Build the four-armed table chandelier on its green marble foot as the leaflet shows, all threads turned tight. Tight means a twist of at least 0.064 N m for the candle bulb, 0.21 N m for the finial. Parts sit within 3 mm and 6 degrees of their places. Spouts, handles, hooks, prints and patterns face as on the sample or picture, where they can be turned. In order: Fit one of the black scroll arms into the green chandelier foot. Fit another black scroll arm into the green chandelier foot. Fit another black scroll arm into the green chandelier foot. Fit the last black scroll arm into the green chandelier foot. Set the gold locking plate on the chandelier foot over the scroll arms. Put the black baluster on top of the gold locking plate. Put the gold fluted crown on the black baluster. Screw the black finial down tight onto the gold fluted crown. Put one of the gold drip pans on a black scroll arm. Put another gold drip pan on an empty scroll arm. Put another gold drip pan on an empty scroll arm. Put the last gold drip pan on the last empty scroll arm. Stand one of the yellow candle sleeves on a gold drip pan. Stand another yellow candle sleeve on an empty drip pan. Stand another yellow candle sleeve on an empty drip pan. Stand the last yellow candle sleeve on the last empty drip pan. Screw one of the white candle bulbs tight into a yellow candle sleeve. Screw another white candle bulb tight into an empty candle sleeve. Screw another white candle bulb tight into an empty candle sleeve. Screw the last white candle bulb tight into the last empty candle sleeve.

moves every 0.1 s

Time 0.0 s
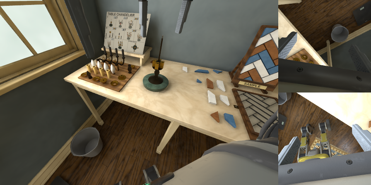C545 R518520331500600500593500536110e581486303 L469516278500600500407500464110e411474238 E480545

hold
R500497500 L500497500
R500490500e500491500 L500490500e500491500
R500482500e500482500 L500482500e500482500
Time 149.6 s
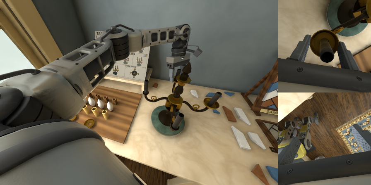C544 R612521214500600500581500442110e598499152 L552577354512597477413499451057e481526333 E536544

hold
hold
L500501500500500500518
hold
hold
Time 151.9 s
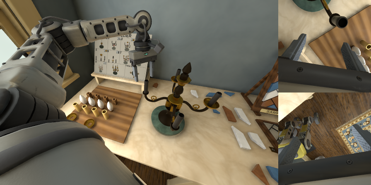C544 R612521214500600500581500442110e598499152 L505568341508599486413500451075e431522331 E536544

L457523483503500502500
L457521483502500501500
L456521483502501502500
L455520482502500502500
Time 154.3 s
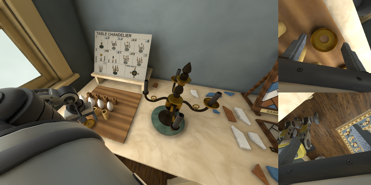C544 R612521214500600500581500442110e598499152 L431622311500600500413500451075e384536265 E536544

L500512501e501504506
L500507500e501505502
hold
hold
hold
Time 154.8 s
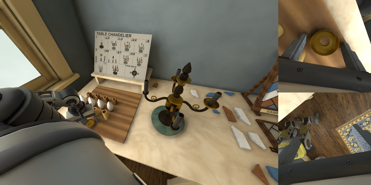C544 R612521214500600500581500442110e598499152 L431624312500600500413500451075e385538266 E536544

L500500500499500500460
L500500500499500500460
L500500500500500500460
L500500500500500500490
L500500500500500500490
L500500500500500500490
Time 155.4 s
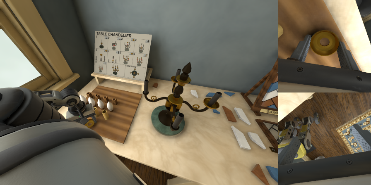C544 R612521214500600500581500442110e598499152 L431624312500600499413500451056e385538267 E536544

hold
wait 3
L500492500
L502482501
L508470504e499497496
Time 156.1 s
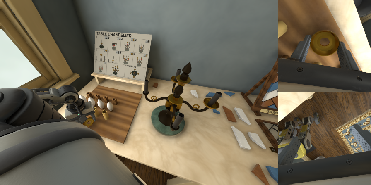C544 R612521214500600500581500442110e598499152 L432619312500600500413500451056e385536265 E536544

L515461508e500501503
L524460511e501503517
L532463513e504503533
L537466513e507501543
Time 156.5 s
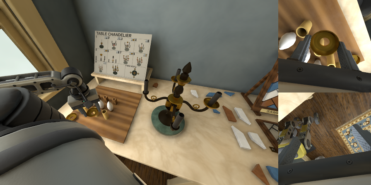C544 R612521214500600500581500442110e598499152 L441603316500600500413500451056e385537273 E536544

L540469512e512500549
L542471509
L543471506
L542470500
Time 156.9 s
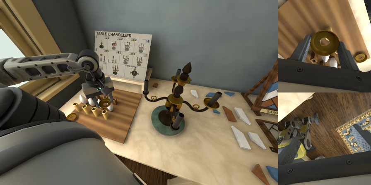C544 R612521214500600500581500442110e598499152 L459590321499600500413499451056e392535295 E536544

L540468495
L538467490
L537467487
L536468483
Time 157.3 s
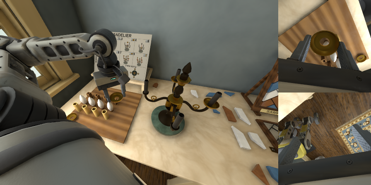C544 R612521214500600500581500442110e598499152 L479573316499600500413499451056e405529314 E536544

L535468480e536474529
L535469478e540470525
L535470477e543472522
L536472475e546472518
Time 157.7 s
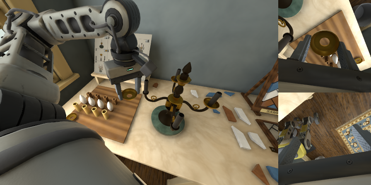C544 R612521214500600500581500442110e598499152 L492561308499600500413499451056e424517326 E536544

L537475475e549470512
L540478476
L542481476500500499500
L544486477
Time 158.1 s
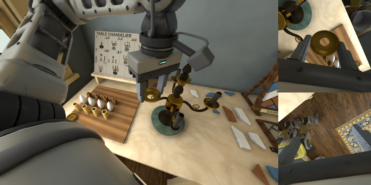C544 R612521214500600500581500442110e598499152 L512550296499600500413500451056e447504330 E536544

L545492478
L545500481e550487493
L541507484e544492492
L528512490e529499495
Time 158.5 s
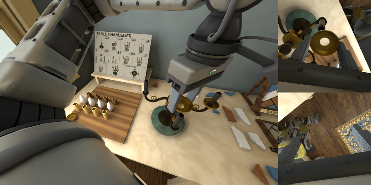C544 R612521214500600500581500442110e598499152 L531551288499600500413499451056e469498328 E536544

L514514496
L504509499
hold
hold
hold
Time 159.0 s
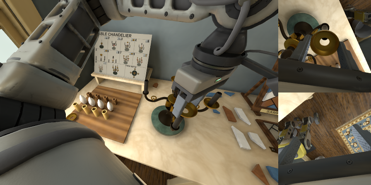C544 R612521214500600500581500442110e598499152 L533554287500600500413500451056e473499328 E536544

L499506500
L499512500
L500515500
L500514501
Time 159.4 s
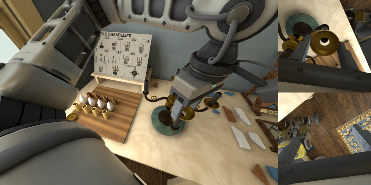C544 R612521214500600500581500442110e598499152 L533559287500600500413500451056e474501328 E536544

L500514500
L500515500
L500520500
L500525500
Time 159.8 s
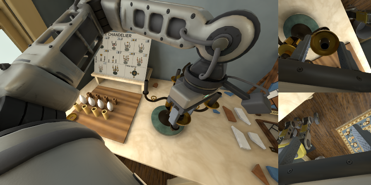C544 R612521214500600500581500442110e598499152 L533566288500600500413500451056e475505330 E536544

L500526500
L500524500
L500518500
L500511500
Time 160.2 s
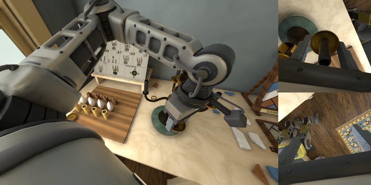C544 R612521214500600500581500442110e598499152 L533576287500600500413500451056e477510331 E536544

L500505500e501499499
hold
L500500500500500501500
hold
